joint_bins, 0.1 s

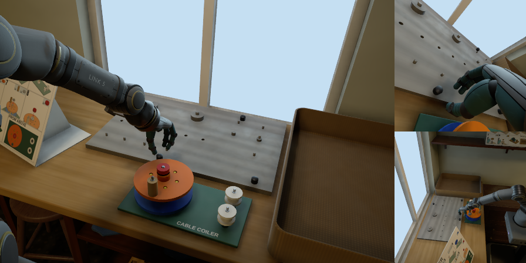R joints -33 38 -37 103 17 13 16, 571 -8 74, -1 0 -100, 92 -38 -1, 27, tips 13 20 104, 20 59 106, 5 59 105. Torso joints 575. Base. Camera -70 -318 613, 78 26 -56, 34 -94 4

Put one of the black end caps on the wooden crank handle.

139 130 140 124 127 126 119 86 128 128 128 128 128 128 128 128 128 128 128 128 128
